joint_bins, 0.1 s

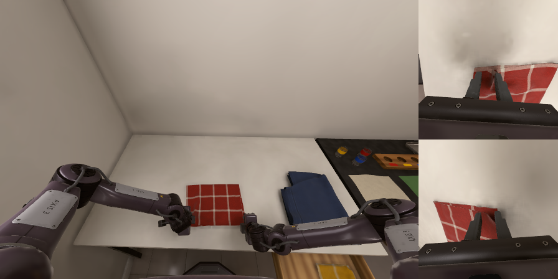R joints 48 45 -122 98 9 -50 13, 360 -180 829, 49 2 -87, -87 -3 -49, 24. L joints 62 26 -125 93 -34 -42 61, 367 110 833, 29 2 -96, 96 4 29, 24. Torso joints 934. Base. Head 0 46. Camera 136 -1 1646, 70 0 -72, 0 -100 0

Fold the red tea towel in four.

126 130 137 130 108 130 137 56 127 129 130 129 124 130 129 56 128 128 128 128 128 128
